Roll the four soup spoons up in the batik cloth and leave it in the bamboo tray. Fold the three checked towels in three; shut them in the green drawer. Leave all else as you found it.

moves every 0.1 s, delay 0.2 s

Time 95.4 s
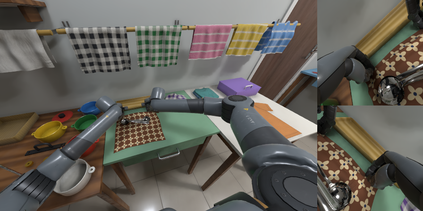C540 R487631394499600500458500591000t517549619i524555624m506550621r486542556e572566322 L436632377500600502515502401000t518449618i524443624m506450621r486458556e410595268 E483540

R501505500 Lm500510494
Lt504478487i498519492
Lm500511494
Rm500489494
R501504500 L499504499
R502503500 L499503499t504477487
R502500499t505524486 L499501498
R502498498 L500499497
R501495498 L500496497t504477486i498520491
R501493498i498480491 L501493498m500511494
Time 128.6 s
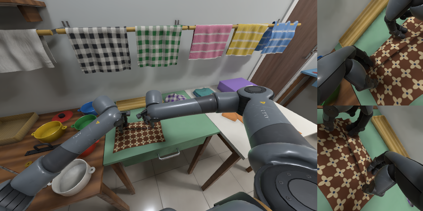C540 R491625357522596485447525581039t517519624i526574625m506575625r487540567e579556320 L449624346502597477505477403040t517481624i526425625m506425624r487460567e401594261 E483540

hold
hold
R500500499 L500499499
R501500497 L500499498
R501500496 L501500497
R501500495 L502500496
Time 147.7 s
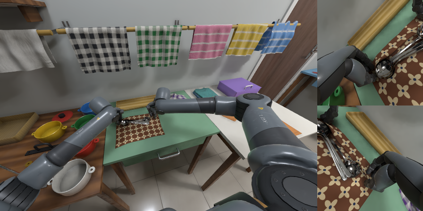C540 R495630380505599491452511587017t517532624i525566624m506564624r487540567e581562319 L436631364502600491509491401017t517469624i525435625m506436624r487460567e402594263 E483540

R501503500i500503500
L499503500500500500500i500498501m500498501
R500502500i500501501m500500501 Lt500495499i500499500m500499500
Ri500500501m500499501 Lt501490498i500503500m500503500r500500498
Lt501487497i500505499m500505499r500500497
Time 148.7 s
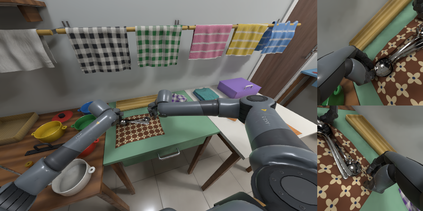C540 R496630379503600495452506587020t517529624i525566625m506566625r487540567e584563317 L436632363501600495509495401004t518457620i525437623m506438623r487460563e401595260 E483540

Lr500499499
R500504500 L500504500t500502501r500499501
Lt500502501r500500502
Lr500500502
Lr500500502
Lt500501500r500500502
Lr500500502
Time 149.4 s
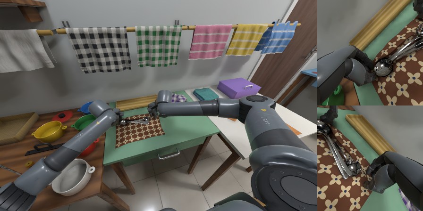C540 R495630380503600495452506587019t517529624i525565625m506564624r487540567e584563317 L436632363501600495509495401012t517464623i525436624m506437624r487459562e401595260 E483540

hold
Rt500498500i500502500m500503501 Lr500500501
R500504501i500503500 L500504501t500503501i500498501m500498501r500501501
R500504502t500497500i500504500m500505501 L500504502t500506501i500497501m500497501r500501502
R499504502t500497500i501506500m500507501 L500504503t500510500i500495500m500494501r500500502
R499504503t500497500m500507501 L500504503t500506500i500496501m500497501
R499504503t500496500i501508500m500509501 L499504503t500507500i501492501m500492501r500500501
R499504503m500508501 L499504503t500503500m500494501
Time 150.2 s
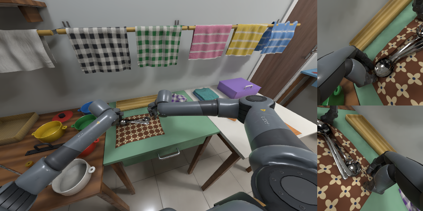C540 R495630380503600495452506587024t517526624i525567624m506566624r487540567e583563318 L436632364501600495509495401019t517471624i525436624m506435624r487460566e401595261 E483540

R499504503t500496500i501508501m500510501 L499504504t500506500i501489501m500490501
R499504503i501507501m500509501 L500504504t500502500i501492500m500493501
R499505503t500496500i501508501m500509501 L500505503t500505500i501489500m500490501
R499505503t500496500i501507500m500508501 L500505503t500503500i501492500m500493501
R499505503t500496500i501508500m500508501 L499505503t500505500i501491500m500490501
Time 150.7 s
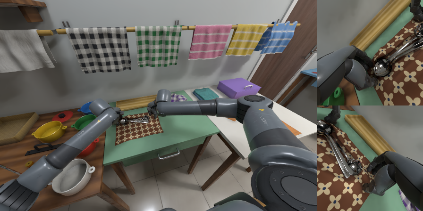C540 R495630381503600495452506587038t516521624i526575624m506576624r487540567e582563318 L436631366501600495509495401035t517478624i526427625m506427624r487460567e402595262 E483540

R499505504t500496500i501507500m500507501 L499505504t500504500i501493500
R499505504t500496500i501507500m500507501 L499505504t500505500i501493500m500491501
R499505503 L499505503m500492501
Ri500503500m500504501 Lm500494501
Ri500501500 Li500499500
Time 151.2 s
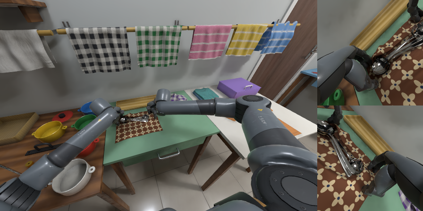C540 R494630383503600495452505587051t516515624i527583624m506583624r487540567e581564319 L436631367501600496509496401050t517484624i527417624m506419624r487460567e403594263 E483540

Ri500499500m500502501 Li500501500m500497501
Rm500501502 Li500502500
Ri500499501m500500502 Li500503501m500498502
R500505500499501500500i500498501 L500505501499500500500i500500501m500496501
R500506500500501500500i500498500m500500501 L500506500500500500500t501494499i500503500m500501500r500500499
R500506500501500501500i500498500m500500501 L499507500501500500500t501500500i500499500
R501506499501500501500m500500501 L499506500501500500500t501500500i500500499r500500501
R501506499501500501500i500498500 L500506499501500500500t500495500i500503500m500503500r500500499
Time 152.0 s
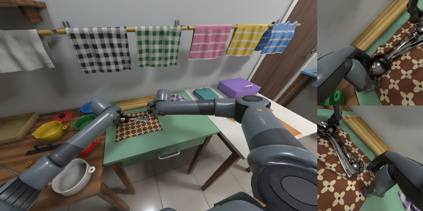C540 R494630383502600497452504588052t516514624i527582625m506582625r487540567e581564319 L436631367501600497509497400052t517485623i527417625m506417624r487460567e403595263 E483540

Rm500500501 L500506499501499500500t500489499i500506500m500505500r500500497
R501506499500500500500m500499500 L499506499501499500500m500505500
Lt500494499m500504500r500500497
R500505500499500500500 Lt500498500i500503500r500500497
R500505500 Lt500501501r500500497
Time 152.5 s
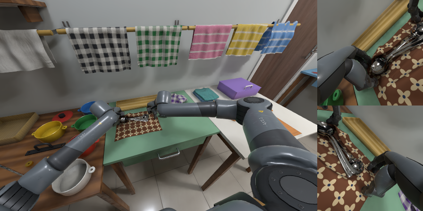C540 R494630383500600500452500588050t516514624i527580625m506581625r487540567e583565318 L436632367500600501510501400039t517477623i526421625m506422624r487460564e402596261 E483540

Lm500501501r500499498
R501506499i500501500
L500506500r500499501
Lm500501500r500500502
Rm500499501 Lr500501503
Ri500500499m500498500 Lt500502500
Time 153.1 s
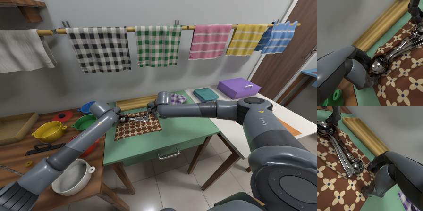C540 R494631383500600501452499588050t516514624i527580625m506581625r487540567e583565317 L436632367500600501510501400035t517475623i526423625m506425624r487459560e402596261 E483540

Lr500500502
R500506500499500500500
R500505499500500500500 Lr500500501
R501506499500500501500 Lr500500501
R501506499501500501500t501500500i500500501
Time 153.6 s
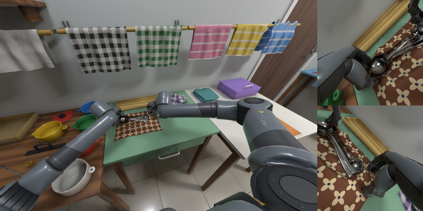C540 R494631383499600501452499588050t516513624i527580624m506580624r487540567e583565317 L436632367500600501510501400035t517476623i526424625m506425624r487459564e402596261 E483540

Rm500500501 Lr500500501
hold
R501505500500500501500
hold
hold
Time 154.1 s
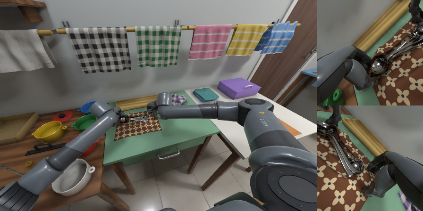C540 R494631383498600503452497587049t516514624i527580625m506580625r487540567e584566317 L436632368500600501510501400035t517476623i526424625m506425624r487459565e402596261 E483540

Rt501498500i500501500m500501500
Rt502497500m500502500 L500506499t500503501
R501506499 L500506498t500504501i500501500m500500501r500500501
R501506498t501495500i500502500m500504500 L500506497t500509501i500498500m500496501
R501506498t501496500i500501500m500503500 L500506496t500506500i500501500m500499500r500500501
R501505498t501493500i500503500m500505500 L500506496t500512500i500496500m500494500
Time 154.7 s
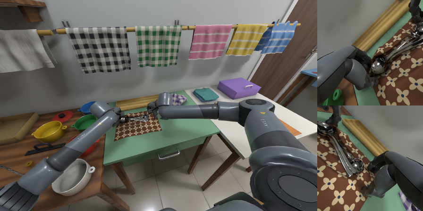C540 R494631383498600503452496587051t517513623i527581625m506581625r487540567e584566316 L436632367500600501510501400036t517476623i526424625m506425624r487460566e402596261 E483540

R502505498t500494500i500501500m500503500 L500506497t500507500i500501500m500498500
R502506498t500490500i500504500m500506500 L500506497t500512500i501495500m500493500
R502506497t500493500i500501500m500503500 L500506497t500507501i500498500m500496501
Rt500489500i500504500m500506500 L500506496t500512500i501492500m500491501
R502506498t500493500i500502500m500504500 L500506496t500508500i500496500m500495501
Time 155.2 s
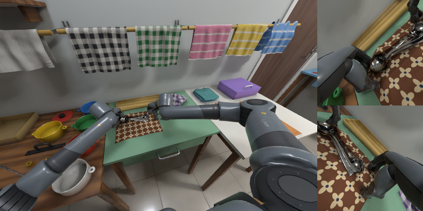C540 R494631382498600503452496587061t518508623i527584625m506587625r487540567e585566316 L436632366500600501510501400051t517488623i527420625m506419624r487459566e401596260 E483540

R502506498t500490500i500505500m500506500 L500506497t500513499i501494500m500489500
R502505498i500503500 L499506497t500509500i500499500m500492501
R502505498t500492499i500504500m500505500 L499506497t500513499i500495500m500487500
R502506498t500493499i500504500m500506500 L499506496t500511499i500498500m500491500
R502505498t499494499 L500506496t500514498i501495500m500488500
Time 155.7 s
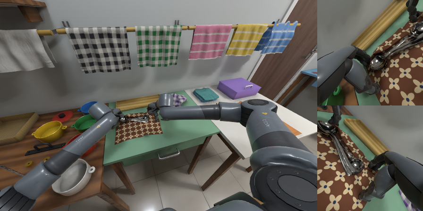C540 R495631381498600503452496587076t517499624i527589625m506593624r487540567e586566316 L436632364500600501510501400066t517495624i527413625m506412624r487459566e401597258 E483540

R503505498t499494499i500504500m500505500 L500505496
R503505498t499496499 L500505497t500512498i501494500m500489500
R502505498t499498500 L499505498t500501500i500495500
Rt499506501i500498500m500497500r500500499 L499505498t500494502m500494500
Rt500514502i500495500m500493500r500500497 Lt500488503i500503501m500503501
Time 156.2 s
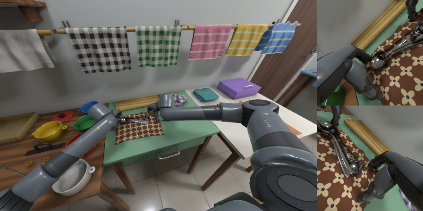C540 R495631380498600503452496588087t517494623i528595625m506600624r487540567e587566315 L436632363500600502510502400092t517510622i528406625m506399624r487459566e400597257 E483540

Rt500521501i499492500m500490500 Lt500482503i499508501m500510501r500500498
Rt501521501i500492500m500491500r500500497 Lt501475502i499513501m500515501r500500497
Rt501513500m500495500r500500497 L500506501t501471500i499514500m500515500r500500497
Rt501508500i500496500m500496500r500500497 Lt501479499r500500497
Rt501506499i500496500m500496500r500500497 Lt501488498i500507499m500507499r500500497
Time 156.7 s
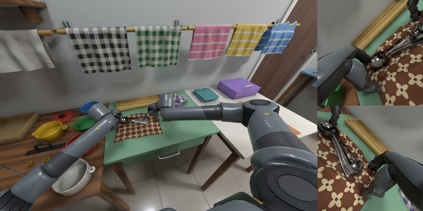C540 R495631380498600503452497587061t517509624i527586625m506589624r487541563e587566316 L436632362500600501510501400064t517491625i527414626m506408625r487459564e400597257 E483540

Rt500504500r500500497 Lt501489497i499513498m500513499r500500497
Rm500497500r500501498 Lt501495498i499510498m500510499r500500497
Rt500502500i500498500 Lt500499499i499507499
Rr500501501 Li500503500m500503500r500499498
Rt500501500r500500503 Lt500503501m500501501
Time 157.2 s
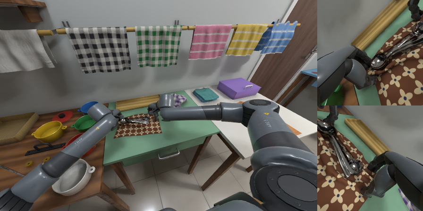C540 R495631379498600503452497587055t517512624i527581625m506584624r487541559e587566315 L436632362500600501510501400029t518472622i526429624m506425623r487459559e400597257 E483540

Rt500502500m500499500r500499503 Lt500504501r500499501
Rr500499503 Lt500503501r500500502
Rt500502500 Lr500501503
Rr500500502 Lr500501503
Rt500501500r500500502 Lt500503501r500500503
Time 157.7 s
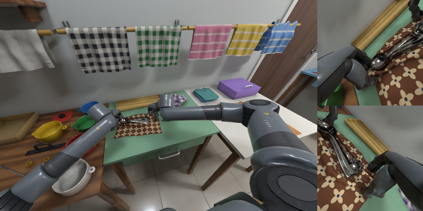C540 R495631380498600503452497587054t517511624i527580625m506583624r487541562e587566315 L436632362500600502510502400029t517474623i526430624m506426624r487459560e400598257 E483540

hold
Lr500500502
Rr500500501
hold
R501503500 L499502500i500500501r500500501
R502498501t500501500i500501500r500500501 L499497499t499504501i500499501m500501501r500501502
R502490501t500499500i500502500m500499500 L498489499i500498500m500502500
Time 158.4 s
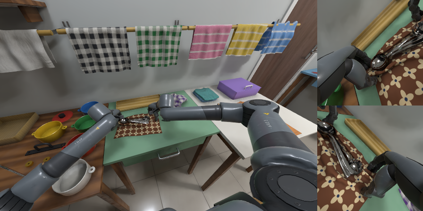C540 R495631380498600503452496587054t517511624i527580625m506583624r487540565e587566315 L436632362500600501510501400029t517474623i526431624m506426624r487459564e400597257 E483540

R501482500501500500500t500501500i500500499m500498500r500500501 L498482499t500503500i500497500m500501500r500500502
R502481495502501501500t500504500i500497500 L499482496502500500500i500498500
R503486490503501502500t501509499i500494499m500496499r500500498 L500487493505500501500i500498500
R504493484504501502500t500501500i500499500m500499500r500500501 L502493490505499501500t500501500
R504496481504501501500t500505500i500497500m500496500r500500499 L503498487505499500500t500501500m500499500
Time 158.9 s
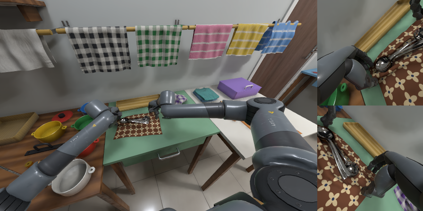C540 R496625379497600504452495588051t517513624i527580625m506582625r487540566e589563314 L436626361500600502510502400035t517479624i526428625m506427624r487460567e399596256 E483540

R504498479503501501500t500498500i500501500m500498500r500500501 L503500486505499500500
R504499479502501502500t500501500i500499500m500499500 L503500486504499500500t500501500i500499500m500498500
R505500479502501502500t500501500i500499500m500499500 L504500487504500500500t500501500
R505500479503501501500t500506499i500496500m500498500r500500499e510498492 L505500487504500501500t500502500i500499500
R505500479503501501500t499500500i500500501m500500501r500500501 L504501486504499501500i500499500
